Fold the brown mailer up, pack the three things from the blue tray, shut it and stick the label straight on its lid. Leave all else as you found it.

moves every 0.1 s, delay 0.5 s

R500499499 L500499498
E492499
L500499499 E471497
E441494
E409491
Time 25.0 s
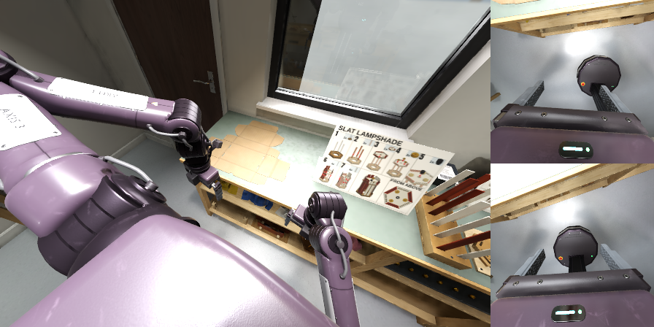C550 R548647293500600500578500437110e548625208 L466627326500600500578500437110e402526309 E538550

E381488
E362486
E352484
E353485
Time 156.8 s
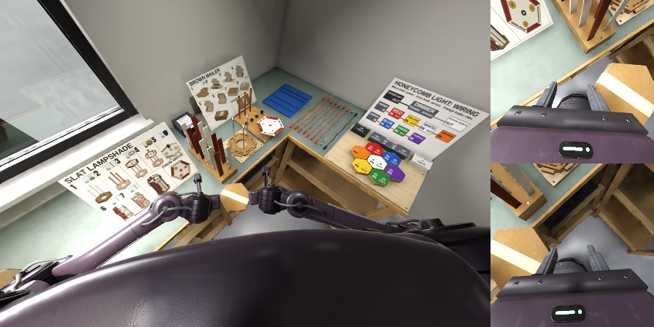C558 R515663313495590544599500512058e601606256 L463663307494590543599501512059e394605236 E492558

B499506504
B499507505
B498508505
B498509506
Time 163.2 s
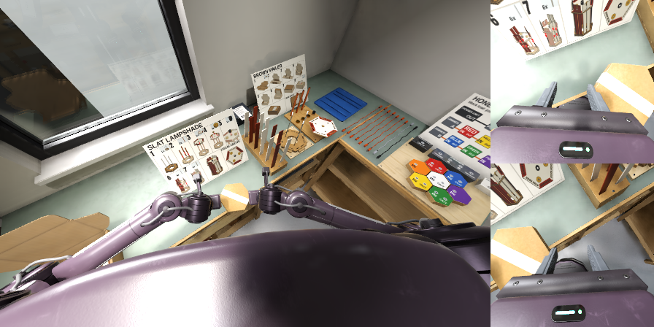C558 R515663313495590544599500512058e601605256 L462663307494590543599501512059e393605236 E492558

B498509506
B499509506
B499508505
B499507505
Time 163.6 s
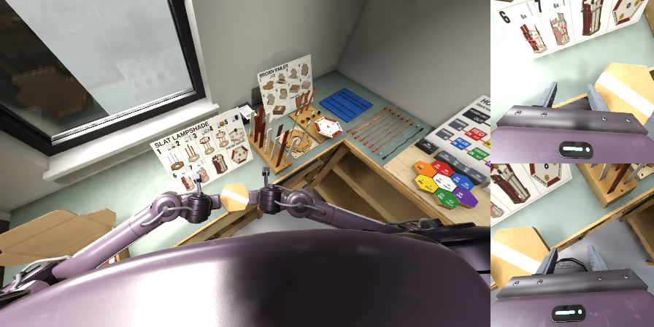C558 R515663313495590544599500512058e601606256 L462663307494590543599501512059e393605236 E492558

B499506504
B499505503
hold
B500501501
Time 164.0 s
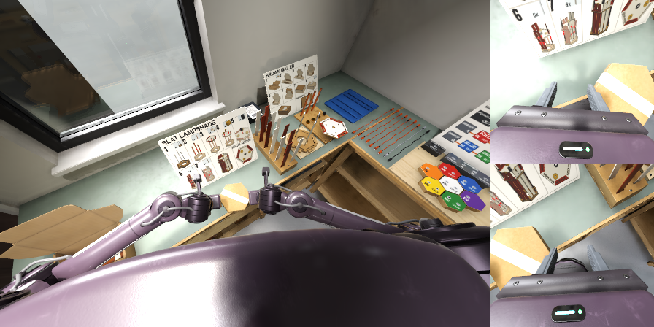C558 R515663313495590544599500512058e601606256 L462663307494590543599501512059e394605236 E492558

B500501501
B499502501
B499504502
B499505503
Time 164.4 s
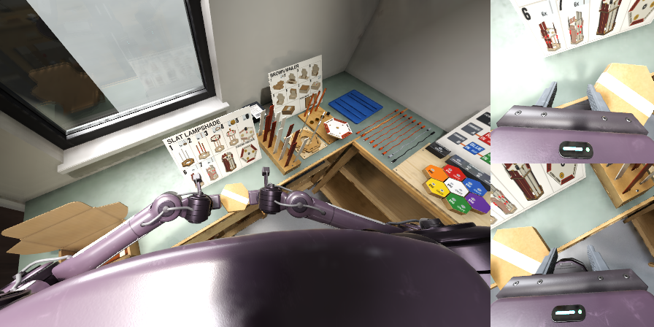C558 R515663313495590544599500512058e601606256 L463663307494590543599501512059e394605236 E492558

B499506504
B499508505
B499509506
B498509506
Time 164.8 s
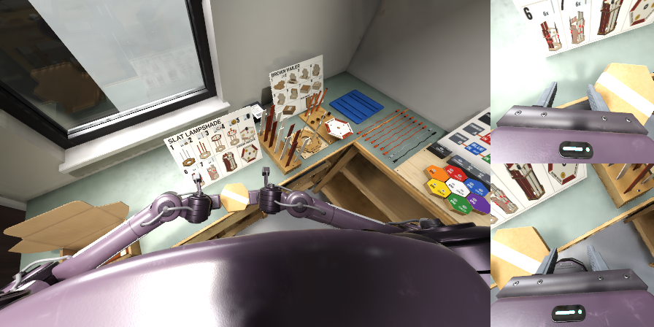C558 R515663313495590544599500512058e601606256 L462663307494590543599501512059e393605236 E492558

B498510506
B498510506
B499510506
B499509506
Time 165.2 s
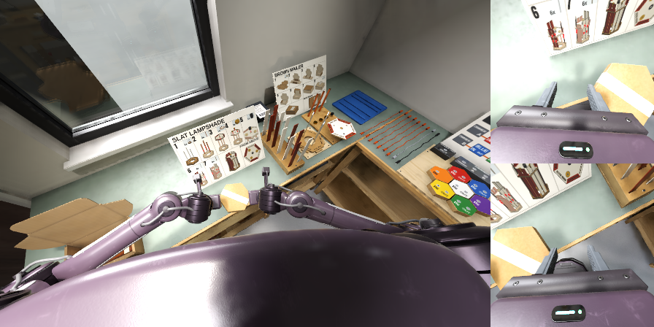C558 R515663313495590544599500512058e601606256 L462663307494590543599501512059e393605236 E492558

B498509506
B498508505
B499507504
B499505504
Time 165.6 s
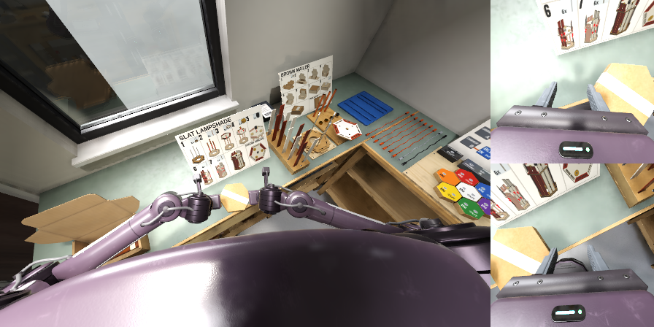C558 R515663313495590544599500512058e601605256 L462663307494590543599501512059e394605236 E492558

B499504503
hold
B500501501
hold
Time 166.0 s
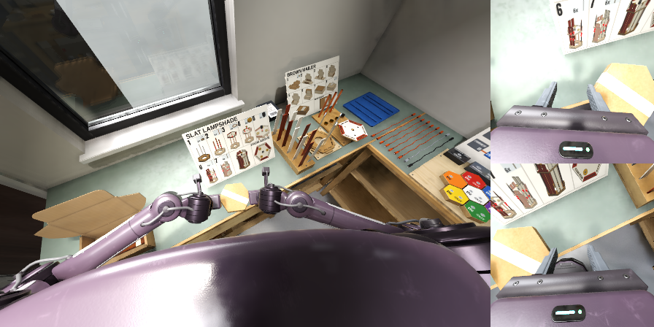C558 R515663313495590544599500512058e601606256 L463663307494590543599501512059e394605236 E492558

B500502501
B500503501
B500503502
B499504503
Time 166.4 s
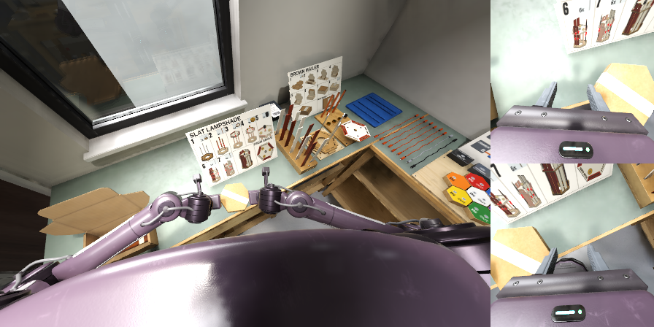C558 R515663313495590544599500512058e602606256 L463663307494590543599501512059e394605236 E492558

B499505503
B499506503
B499506504
B499507505
